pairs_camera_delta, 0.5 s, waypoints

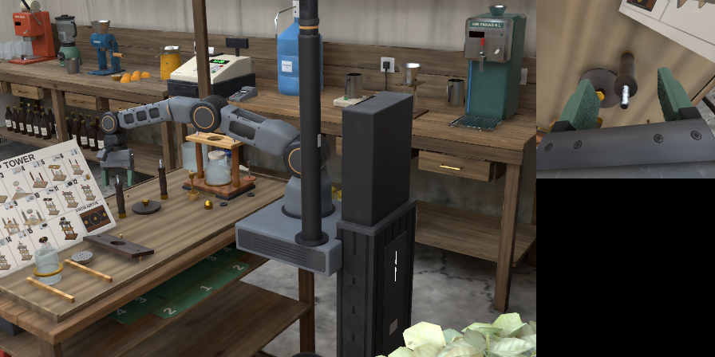R -477 10 2054, 2 99 15, -100 2 5, 69. Base. Camera 833, -4 -94 -34

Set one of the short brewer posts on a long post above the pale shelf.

position x=+1 y=+19 z=+4 rotation rx=+0.1 ry=+0.0 rz=+0.0 grip=-25 | base forward=+0 left=+0 turn_left=+0.0
